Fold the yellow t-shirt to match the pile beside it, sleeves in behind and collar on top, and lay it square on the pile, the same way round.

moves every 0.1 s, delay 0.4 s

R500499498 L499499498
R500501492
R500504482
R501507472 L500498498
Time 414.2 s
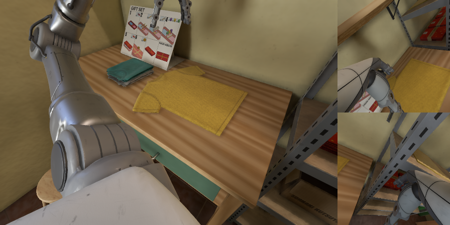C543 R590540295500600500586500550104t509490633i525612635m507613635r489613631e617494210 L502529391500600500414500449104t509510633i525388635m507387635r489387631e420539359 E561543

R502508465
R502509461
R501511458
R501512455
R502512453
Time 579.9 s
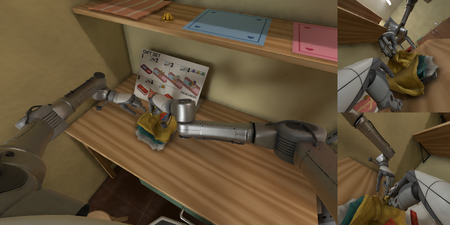C549 R481639374472591529436459566000t517540635i527554636m507557637r489551632e591592305 L458659391557582495419557513044t512490634i516408636m507453580r489456571e401598320 E516549

Rt505540480 L505503500499497498500
Rt505540480 L504503500499497498500
Rt505540480 L504502500499497499500
Rt505540480 L505501498
Rt505540480 L506499497
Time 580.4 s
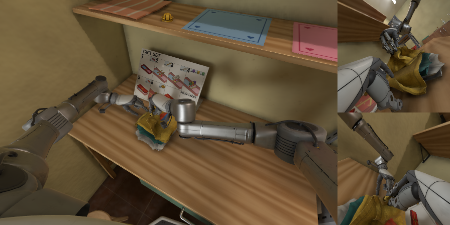C549 R481639374472591529436459566000t517540635i527554636m507557637r489551632e591592305 L461662392560580497420560506044t512490634i516408636m507453580r489456571e404601321 E516549

Rt505540480 L507499495500500500500e503499503
Rt505540480 L508499495
Rt505540480 L508499495
Rt505540480 L509498494
Rt505540480 L509498494
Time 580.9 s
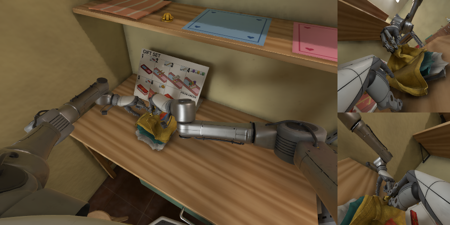C549 R481639374472591529436459566000t517540635i527554636m507557637r489551632e591592305 L463663392561579498421561503044t512490634i516408636m507453580r489456571e405602320 E516549

Rt505540480 L509498494
Rt505540480 L508499495
Rt505540480 L507499496t500501500i500499500
Rt505540480 L504499497t500497500i500503500m500500499
Rt505540480 Lt500492500i500508500m500500497r500500498
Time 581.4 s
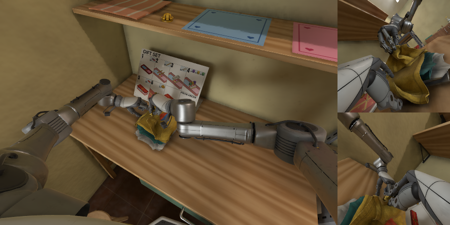C549 R481639374472591529436459566000t517540635i527554636m507557637r489551632e591592305 L468664390561579498421561503043t512490634i516408636m507453580r489456571e403603319 E516549

Rt505540480 Lt501488499i501512499m500500496r500500497
Rt505540480 L501498498t500502500i500497500m500500501r500500501
Rt505540480
Rt505540480
Rt505540480
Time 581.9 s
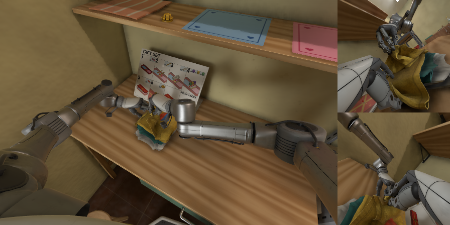C549 R481639374472591529436459566000t517540635i527554636m507557637r489551632e591592305 L470664390561579498421561503036t513486634i516413636m507453578r489456570e403604318 E516549

Rt505540480
Rt505540480
Rt505540480 L498498497500501499500t501496500i500503499
Rt505540480 L495497495500503499500t501493500i500507499
Rt505540480 L493497494500504499500t502490500i500510500
Rt505540480 L493497493500505499500t500500501i500503500
Rt505540480 L492497492500505499500t500494500i501508500m500500499r500500499
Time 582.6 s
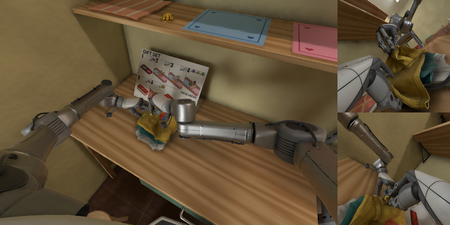C549 R481639374472591529436459566000t517540635i527554636m507557637r489551632e591592305 L470664389561579498421561503042t512489634i516409636m507453580r489456572e403604318 E516549

Rt505540480 L492496492500504499500t500504500i500501500m500501500r500501500
Rt505540480 L492495492499504499500t500499499i500504500m500501500
Rt505540480 L492494492499504499500t500498500m500500501
Rt505540480 L492493492500505499500
Rt505540480 L493492493500505499500t501496500r500499500
